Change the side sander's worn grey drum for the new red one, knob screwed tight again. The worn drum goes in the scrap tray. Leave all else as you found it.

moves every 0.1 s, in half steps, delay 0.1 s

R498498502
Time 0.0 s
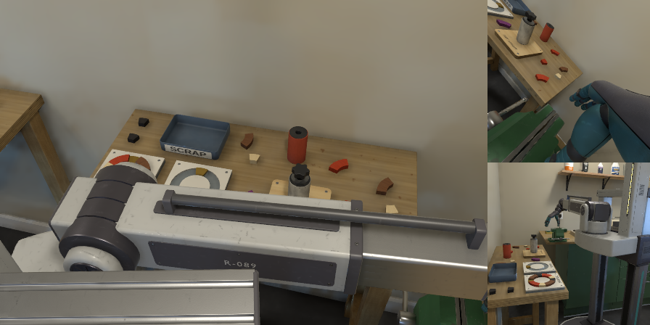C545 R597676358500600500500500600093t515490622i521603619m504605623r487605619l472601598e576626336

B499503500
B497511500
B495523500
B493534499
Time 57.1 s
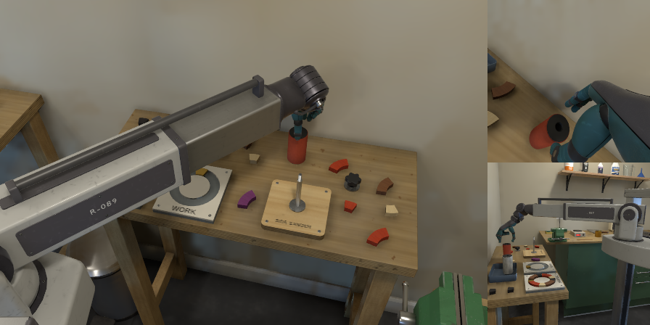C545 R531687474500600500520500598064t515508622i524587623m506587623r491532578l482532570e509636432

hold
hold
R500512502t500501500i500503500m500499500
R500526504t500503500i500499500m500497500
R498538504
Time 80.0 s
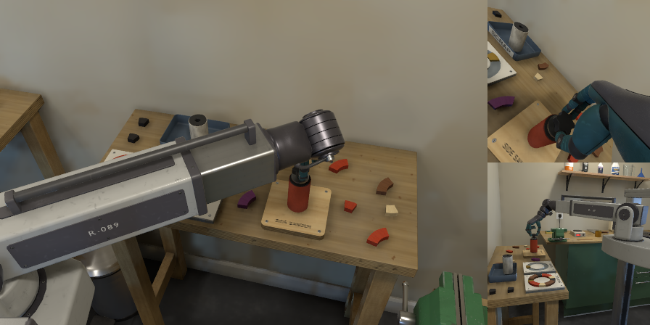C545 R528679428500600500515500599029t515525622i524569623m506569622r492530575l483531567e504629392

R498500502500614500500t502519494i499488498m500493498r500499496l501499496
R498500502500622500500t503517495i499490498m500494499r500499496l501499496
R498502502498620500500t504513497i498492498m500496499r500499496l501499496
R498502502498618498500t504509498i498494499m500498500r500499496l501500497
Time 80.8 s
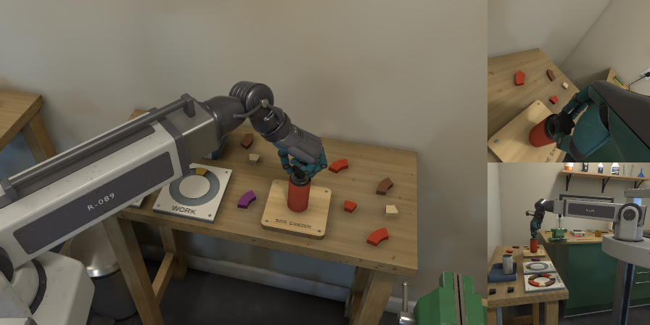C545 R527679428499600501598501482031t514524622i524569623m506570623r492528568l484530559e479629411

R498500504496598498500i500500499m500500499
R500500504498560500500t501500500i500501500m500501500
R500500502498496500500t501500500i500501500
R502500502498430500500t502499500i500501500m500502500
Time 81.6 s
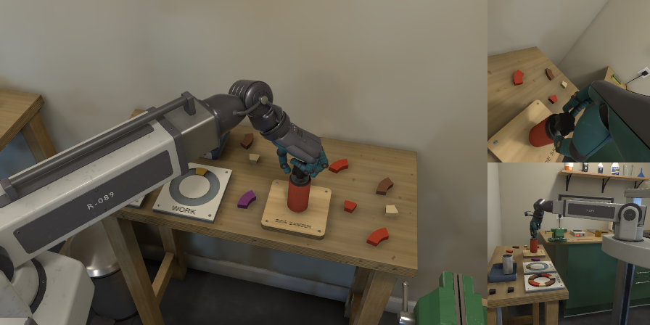C545 R527679428499600499600501501042t514519622i524576623m506576623r492529571l483530561e479629413

R502498502502382498500r499501503
R502498502502384498500r500501503
R502498504504382500500t500504500i500496500m500497500r500501504l500502504
R502498504504378500500t500505500i500494500m500496500
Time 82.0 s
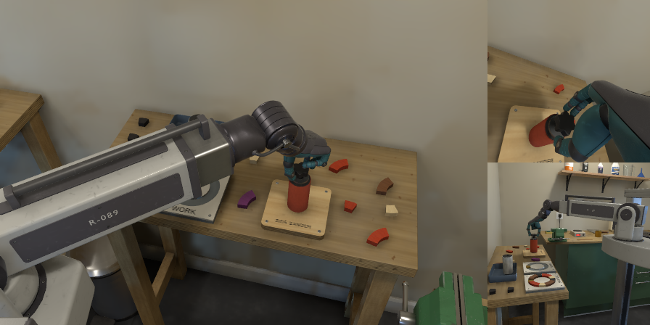C545 R527679428500600498565501576043t515519622i524576623m506576623r492530576l482531568e487629397

R502498504504396500500t500505500i500494500m500496500
R500498502502434502500t501500500m500496500
R500500502500490502500t501511497i499495499m500497499r500500498l501500499
R500500502500556502500t502525492i499489498m500490497r500499496l501499497
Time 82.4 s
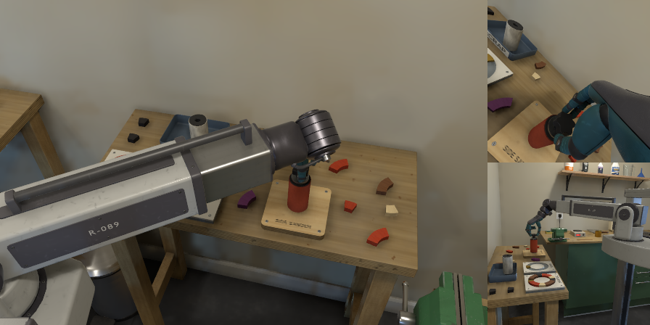C545 R527679428500600500510500600034t515521622i524570623m506571623r492531579l482533570e504629392

R498500502500602502500t503534486i498483495m500486494r500499496l501499496
R498500502500620500500t504530488i498484496m500489496r500499496l502499496
R498500502500622498500t505528490i498483496m499489496r500499496l502500496
R498498502500620498500t505525491i498485497m499490497r500499496l501500496
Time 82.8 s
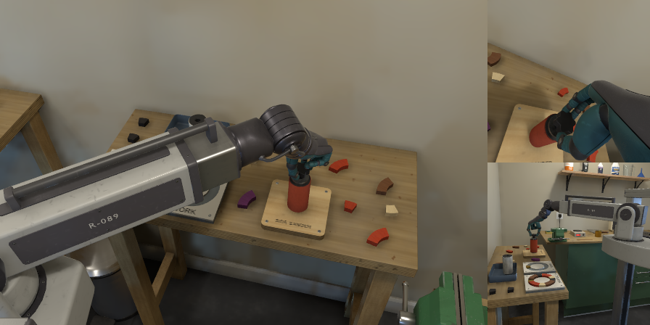C545 R527679428498600500573501568029t514525621i524569623m506568621r492530574l483531566e490629395

R498500504498618498500t504520494i498488498m500493498r500499496l501499496
R498500504498620498500t504516496i498491498m500495499r500499496l500499496
R498500504498624498500t502509498i499494499m500497499r500500498l500500499
R500500504496624500500t500502500i500499500m500499500r500500501l500501502
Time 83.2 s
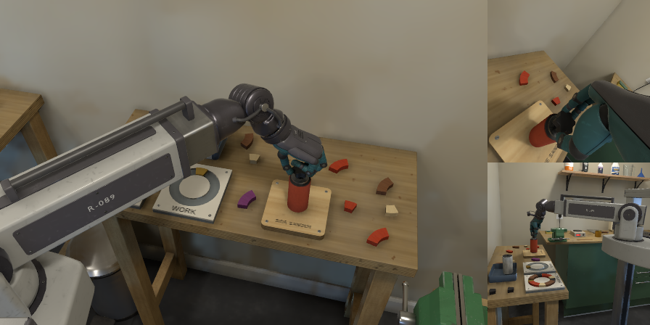C545 R527679428499600502597501477030t514524622i524570623m506569622r492529570l483531560e479629415

R500498504496608500500t500500499i501500500m500500499r500501503
R500498504496572500500i500501500m500501500
R500500502498518500500t501501500
R500500502498450500500t501500500i500501500m500501500
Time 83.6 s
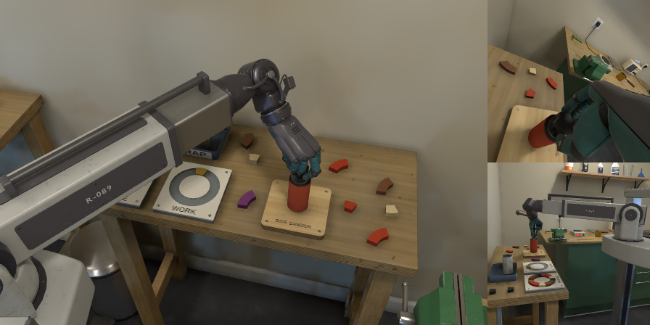C545 R527679428500600501573500431034t512522621i525571623m506570622r492530572l483531562e484629428

R500500502498400500500t502498500i500504500m500504500
R500500502500380500500t502496500i499505500m500506501r500500502l500500504
R502500502502378500500t501497500m500507501r500501503
R502498502502380500500m500504501r499501503l499500505
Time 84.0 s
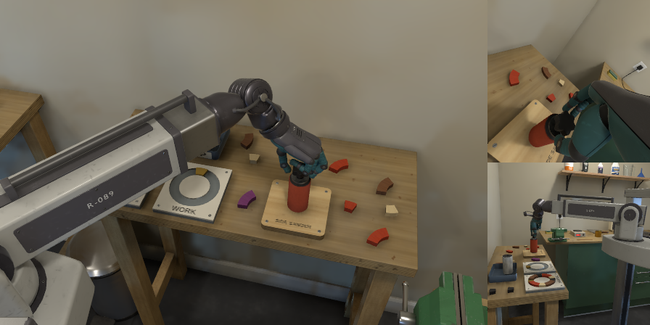C545 R527679428499600500600501494041t515519622i524575623m506575622r492530574l483531565e479629415

R502498502502382498500m501501500r499501503l499500504
R502498504502382498500
R502498504502382498500t500503500i500497500m500498500l500501503
R502498504504380500500t500505500i500494500m500495500
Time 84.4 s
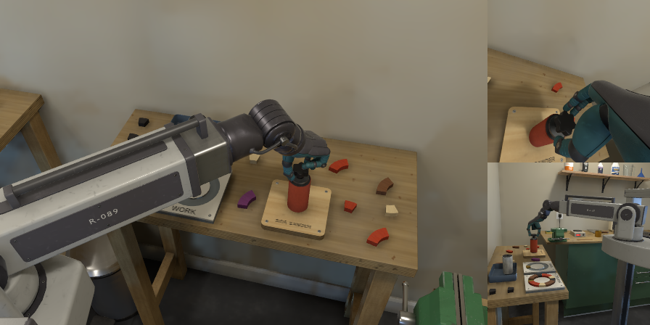C545 R527679428500600498569501572043t515518622i524576623m507577623r491531578l482531569e486629397

R500498504504388502500i500494500
R500498504504420502500t500504500m500495500
R500498502502468502500t501509498i499495499m500496499r500500499
R500500502500530502500t502526491i498487497m499489496r500499496l501500498
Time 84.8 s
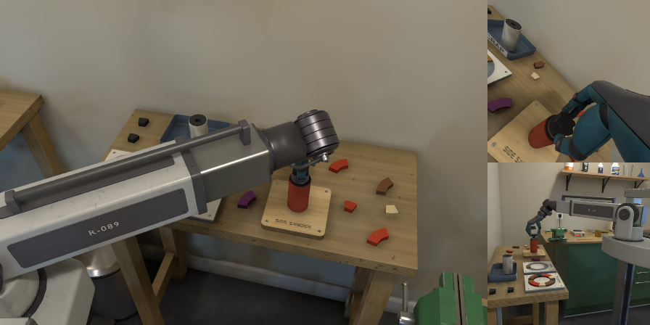C545 R527679428500600500510500599035t515521622i524570623m506571623r491531578l482532570e504629392

R500500502500580502500t504539483i497479494m499483493l502499496
R498500502500602500500t504535485i498481495m499486495r501499496
R500500502500606500500t505533486i498480495r501499496l502499496
R500500502500606498500t505529489i498482496m500488496r500499496l501499496
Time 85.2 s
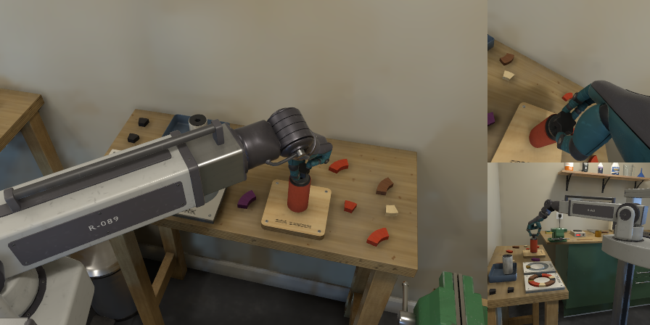C545 R527679428499600500568501573029t514525621i525569623m505568622r492530574l483531565e489629395

R500500502498606498500t504524492i497486497m501491497r500499496l501499496
R498500504498606498500t503518495i498489498m501495499r500499496l501500496
R498500504498606500500t502513497i498492499m500498500r500499496
R500500502498608500500t502509498i499494499m500499500r500499496l500500498
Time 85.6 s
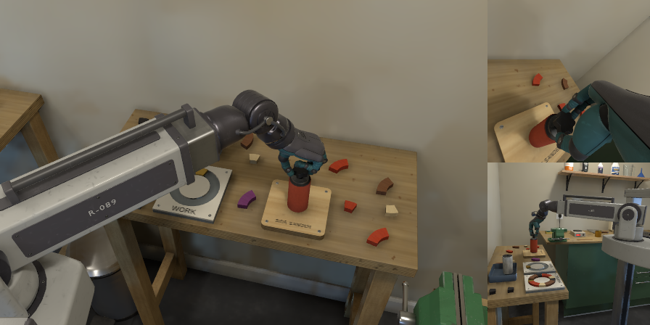C545 R527679428499600501599501514030t514524622i525570623m506569622r492529570l484530560e480629404

R500500502498608500500t501505499i499496499m500499500l500500499
R500500502496608500500t500502500i500499500r500500501l500500501
R500500504496596500500t500501500i500501500m500500499
R500500504496560500500t500501500m500501500
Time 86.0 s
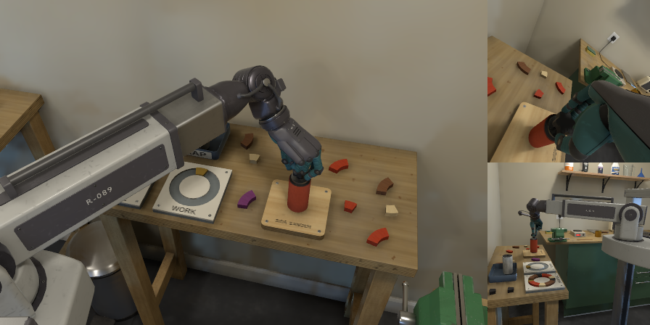C545 R527679428500600501576501435033t513522622i525570623m506569622r492528569l484530560e484629427

Rt501501499i500501500
Rt502500499i500501500m500501500
Rt502498499i500504500m500503500
Rt502496500i500506500m500506500r500501502l500500503
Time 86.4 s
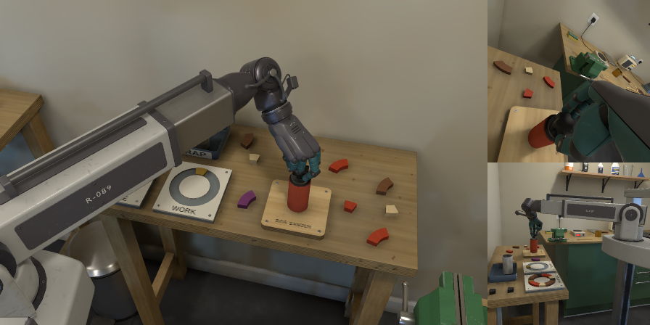C545 R527679428500600500570500428036t513521622i525572623m506570622r492528570l484530560e485629429

Rt502496500i499504499r499502505l499501505
R498500502500490500500t501499501i499502500
R500500502500446500500i499500500l499502505
R500500502500402500500r500501503l499501504
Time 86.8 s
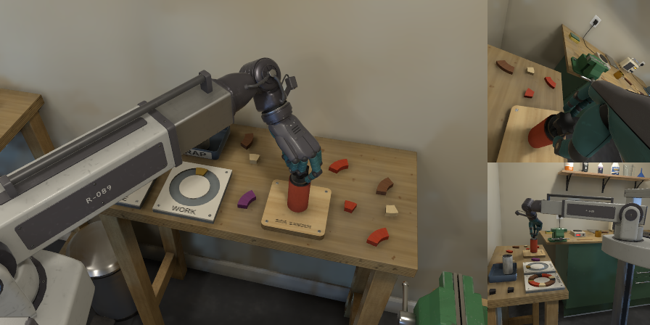C545 R527679428500600500575500434044t515517622i524577623m506576622r491530575l483531565e485629429

R500500500502382500500t500501500l500501504
R500500500502378500500
R500498502502380498500r500500501l500501502
R500498504502382498500l500501502
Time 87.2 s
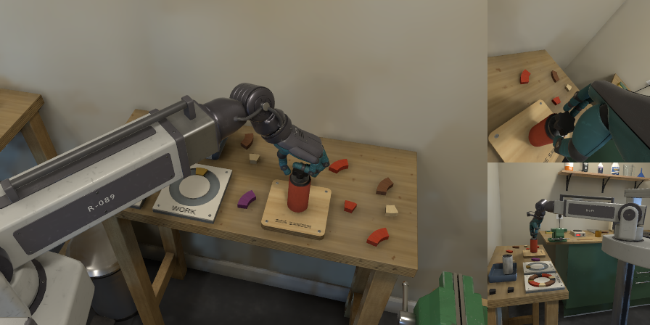C545 R527680428498600499599502512043t515518622i524577623m506576622r491531578l482532569e480629410

R502498504504384498500
R502498504504382500500t500502500i500498500
R502498502504380500500t500505500i500495500m500496501l500500501
R502498504504382500500i500495500
